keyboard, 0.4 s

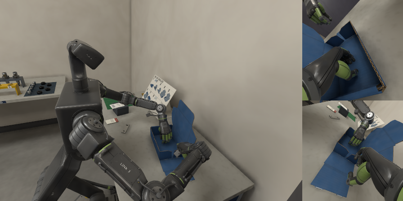R 199 669 636, -4 99 14, -22 -14 96, 29, tips 16 16 107, 16 77 108, 6 44 75, -10 40 66, -22 39 60. L 119 752 874, 0 100 0, -31 0 95, 26, tips 15 -27 124, 21 -69 125, 4 -68 125, -12 -70 121, -27 -72 109. Base. Camera 1569, 2 45 89, 100 -5 0

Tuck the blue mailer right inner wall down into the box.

R> d6 f47 s54 k1 x1 L> s1 z4 thumb -2 16 4 index 0 -10 2 middle 0 -5 2
